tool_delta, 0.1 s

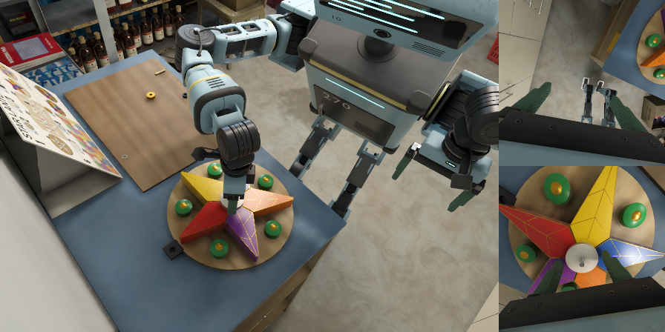R 25 715 456, 0 100 0, 1 0 100, 72. L 412 546 388, 0 100 0, -80 0 60, 110. Base. Camera 784, 7 79 61, 100 -9 0

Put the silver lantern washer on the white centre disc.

R515507486500500499500 L500500500 B500500500
